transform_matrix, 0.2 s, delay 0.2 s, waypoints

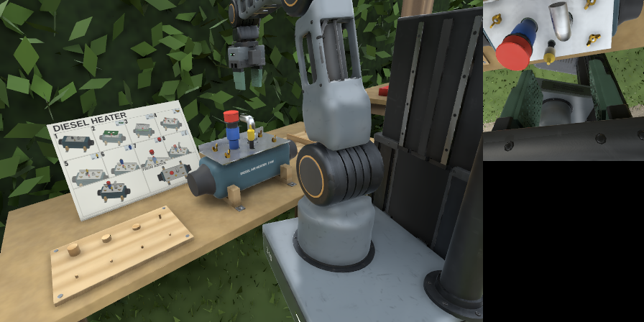R 114 -416 317, 0 0 -100, -92 -39 0, 51. Base. Camera 308 394 429, -17 -90 -40, -97 22 -8
matrix: 0.391 -0.920 0.002 0.114 -0.920 -0.391 0.001 -0.416 0.000 -0.002 -1.000 0.317; gripper: 0.051
base: 0.000 0.000 0.000

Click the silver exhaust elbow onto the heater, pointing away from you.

matrix: 0.399 -0.917 -0.002 0.114 -0.917 -0.399 0.006 -0.416 -0.007 0.000 -1.000 0.328; gripper: 0.094
